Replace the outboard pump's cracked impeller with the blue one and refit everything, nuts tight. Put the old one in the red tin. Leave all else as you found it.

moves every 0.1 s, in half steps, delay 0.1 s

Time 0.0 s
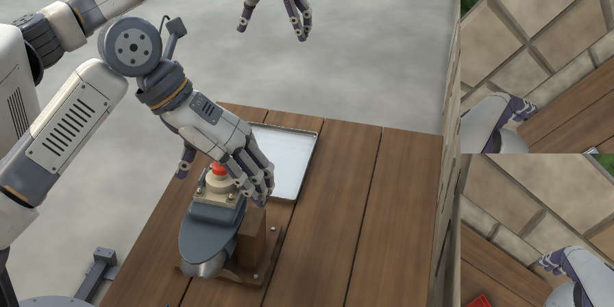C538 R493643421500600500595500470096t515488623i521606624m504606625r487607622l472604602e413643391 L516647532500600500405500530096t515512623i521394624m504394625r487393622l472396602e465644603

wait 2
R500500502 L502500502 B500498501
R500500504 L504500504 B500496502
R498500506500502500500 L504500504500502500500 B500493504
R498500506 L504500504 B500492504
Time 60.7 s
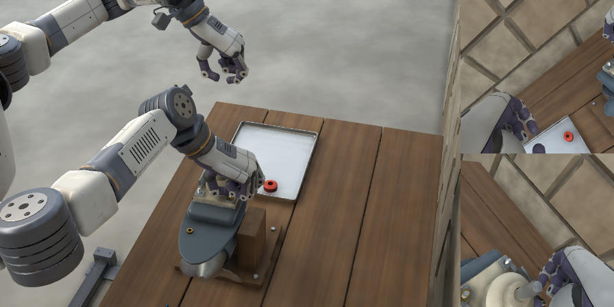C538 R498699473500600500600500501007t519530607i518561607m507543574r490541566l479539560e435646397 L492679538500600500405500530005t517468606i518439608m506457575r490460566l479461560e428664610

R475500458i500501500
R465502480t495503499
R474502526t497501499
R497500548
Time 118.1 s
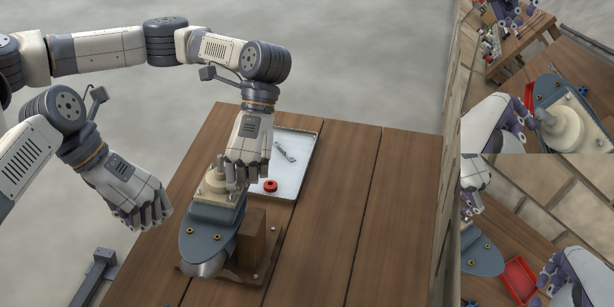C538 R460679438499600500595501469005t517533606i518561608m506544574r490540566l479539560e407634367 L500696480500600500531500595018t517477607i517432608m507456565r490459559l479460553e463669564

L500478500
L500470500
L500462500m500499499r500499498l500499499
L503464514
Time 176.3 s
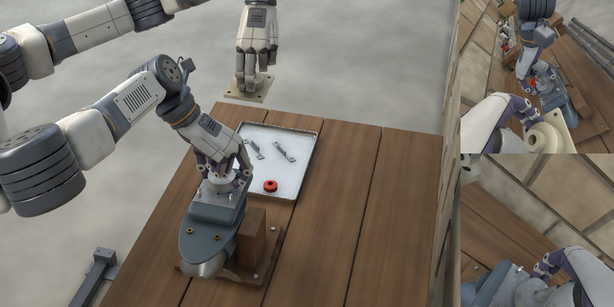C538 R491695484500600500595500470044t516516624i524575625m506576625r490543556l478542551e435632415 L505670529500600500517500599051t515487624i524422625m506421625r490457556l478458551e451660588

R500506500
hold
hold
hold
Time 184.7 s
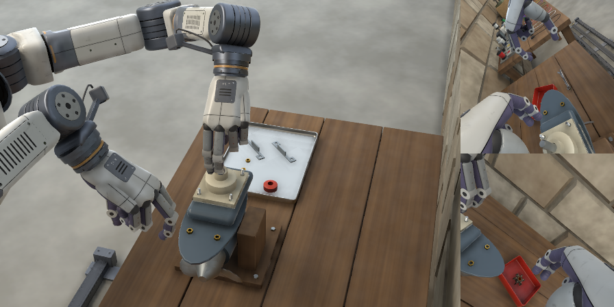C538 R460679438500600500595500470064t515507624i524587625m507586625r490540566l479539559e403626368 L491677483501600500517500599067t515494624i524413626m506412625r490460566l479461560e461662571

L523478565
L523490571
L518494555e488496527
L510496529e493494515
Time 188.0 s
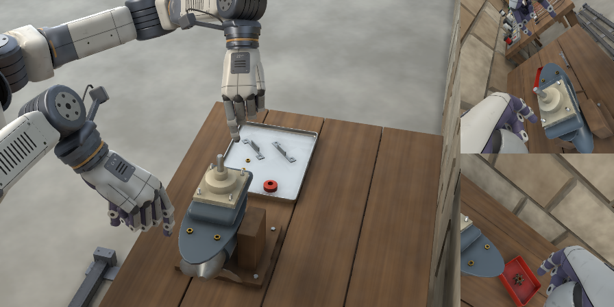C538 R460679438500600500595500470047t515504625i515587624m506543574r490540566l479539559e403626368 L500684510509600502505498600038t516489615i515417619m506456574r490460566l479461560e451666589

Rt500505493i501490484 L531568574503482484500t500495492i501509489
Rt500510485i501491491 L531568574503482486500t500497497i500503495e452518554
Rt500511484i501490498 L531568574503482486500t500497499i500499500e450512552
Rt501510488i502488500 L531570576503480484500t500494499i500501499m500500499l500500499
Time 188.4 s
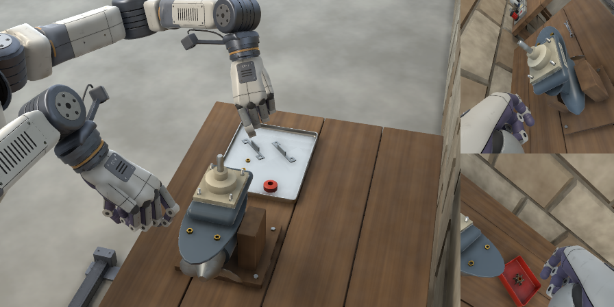C538 R460679438500600500595500470030t516514612i516573608m506543574r490540566l479539559e403626368 L507699527520598506491496600028t516482607i516424608m506456574r490460566l479461560e440671600

Rt501510494i501489500 L529568574503480484500t500499500m500501500l500499500
Rt502510498i501495500 L531568574501480486500t500498500i500504499m500500499r500500499l500500499
Rt501510500i500497500 L531568572501482486500t500502500i500501500r499500500
Rt501508500 L531568574503482484500m500500501l500500501
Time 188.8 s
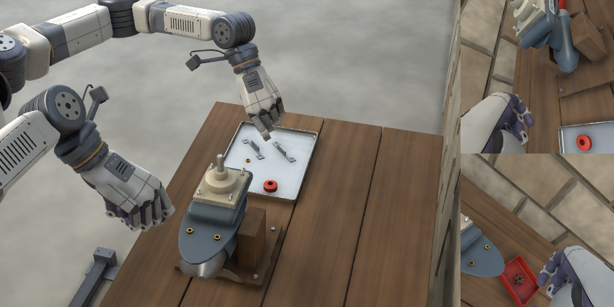C538 R460679438500600500595500470013t517525607i518564608m506543574r490540566l479539559e403626368 L514714543529595511476496597024t516480606i516426607m506456574r490460565l479461559e431674608

Rt500504500 L531568572503482484500m500500501r500500501l500500501
Rt500498499i501496499m500500499r500500499 L531568574503480484500
Rt500501500i500499500m500500501r500500501 L529566570503480486500
Rt500500499i500498499m500501500r500501500 L527562566503482486500t501500500
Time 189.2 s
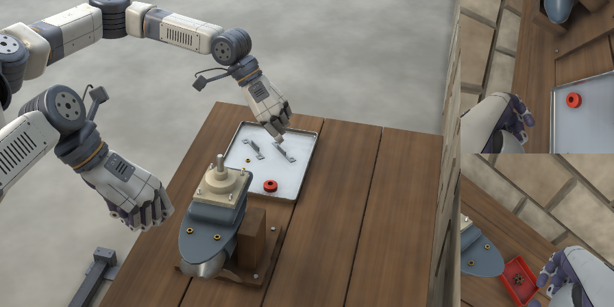C538 R460679438500600500595500470009t517528606i518561608m506543574r490540566l479539559e403626368 L521729560538591518462498592025t516481606i516426607m506456575r490460566l479461560e424676612

Rt501500500i499501500m500500501r500500501 L524552554501486488500
Rt501500500i500501500 L517540541501490490500
Rt500502500 L510530523502494494500
L503526510
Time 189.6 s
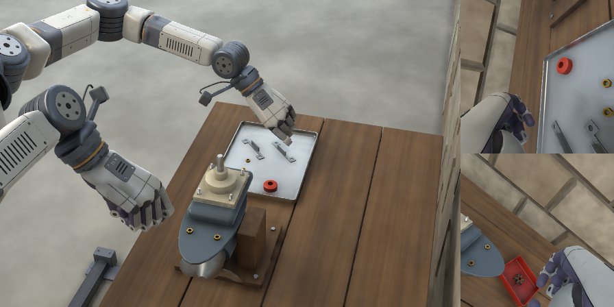C538 R460679438500600500595500470008t518530606i518563608m506543574r490540567l479539559e403626368 L525738569542588522454500589025t517481606i516426607m506456575r490460566l479461560e423678612

L500518500
L500508498
hold
L500500500
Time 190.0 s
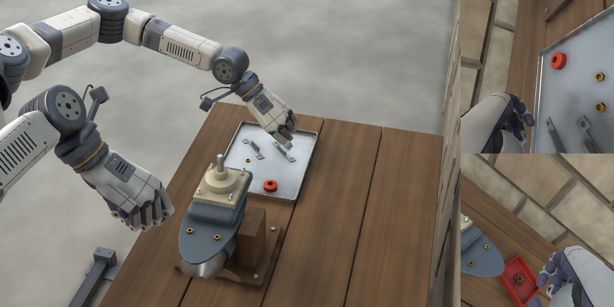C538 R460679438500600500595500470007t517531606i518563608m506543574r490540567l479539559e403626368 L525741569543588522454500589025t517481606i516426607m506456575r490460566l479461560e423679612

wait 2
L500514500
L502528502
L502532502
L500526500e504498498
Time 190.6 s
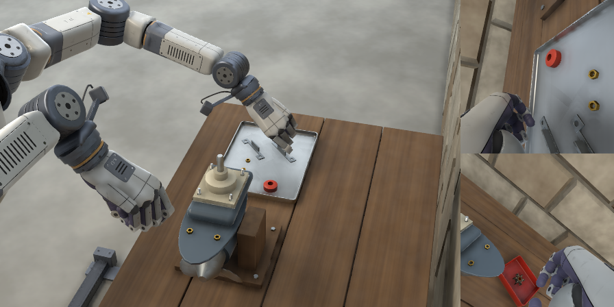C538 R460679438500600500595500470007t517531606i518563608m506543574r490540567l479539559e403626368 L526745569542588522454500589025t517481606i516426607m506456575r490460566l479461560e424681611

L498518500500498500500e506498498
L500508502
L500506500
hold
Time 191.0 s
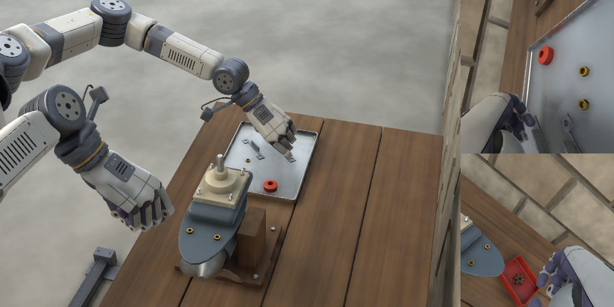C538 R460679438500600500595500470007t517531606i518563608m506543574r490540567l479539559e403626368 L525748570542588522453500588025t517481606i516426607m506456575r490460566l479461560e424681611

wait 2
Lt500495500i501505500
hold
Lt500496500
Li500504500
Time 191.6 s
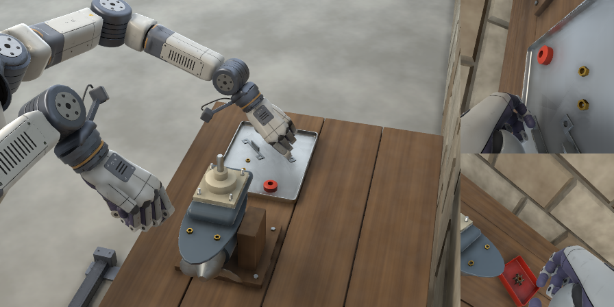C538 R460679438500600500595500470007t517531606i518563608m506543574r490540567l479539559e403626368 L525748569542588522453500588019t517477606i517430607m506456575r490460566l479461560e424681611

Lt500503500i499500500
Lt500500499i500503499m500500499r500500499l500500499
Lt500496499i501506498m500500497r500500497l501500497
Lt500491498i501509497
Lm500500497r500500497
Li502510496m500500497r500500497l501500497
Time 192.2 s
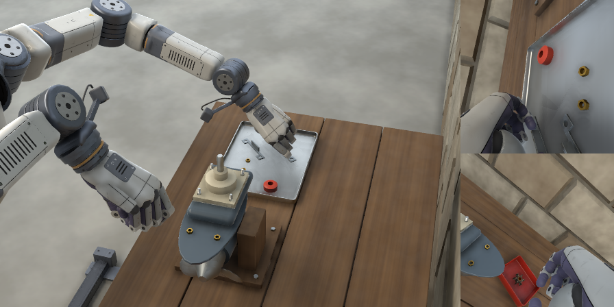C538 R460679438500600500595500470007t517531606i518563608m506543574r490540567l479539559e403626368 L525748569542588523453500588019t517478607i517431608m506456572r490460564l479461557e424681611

Lt501491497m500500497r500500497
Lm500500497r500500497
Lm500500497r500500497l500500498
hold
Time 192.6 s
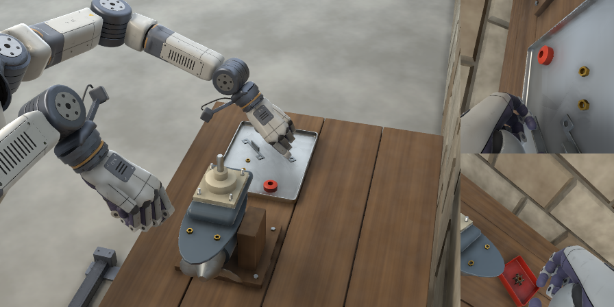C538 R460679438500600500595500470007t517531606i518563608m506543574r490540567l479539559e403626368 L525748569542588523453500588019t517477607i518431608m506456567r491460559l479461554e424681611

Lm500500497r500499497l500499498
L500496500
L500490500m500500497l500499499
L502476500
L500460500m500499498r499499499l500499499
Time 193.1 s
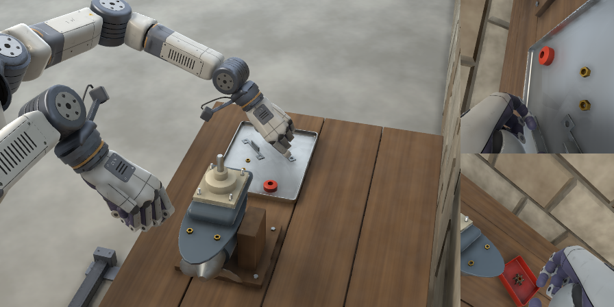C538 R460679438500600500595500470007t517531606i518563608m506543574r490540567l479539559e403626368 L525747569542588522453500588019t517477607i518431608m506456564r491459557l479460552e424680611

L493452490500504500500
L484456475500510500500
L473454458500516500500r500498499l500499499
L464446444500522500500
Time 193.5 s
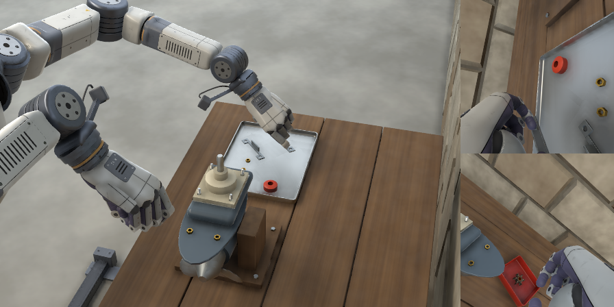C538 R460679438500600500595500470007t517531606i518563608m506543574r490540567l479539559e403626368 L523737566543588520458500591019t517477607i518431608m506455563r490459556l479459551e422677613

L459438437500526500500
L457436433500526502500
L457434433498526502500
L459436435498526500500
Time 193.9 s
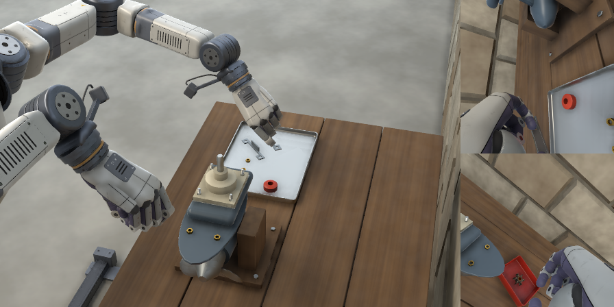C538 R460679438500600500595500470007t517531606i518563608m506543574r490540567l479539559e403626368 L514723551546588512476499597019t517477607i518431608m506455563r490457556l478458551e421674614

L459436433500526500500
L459436433500528500500
L459436433500528502500
L459436433500526502500e523488488
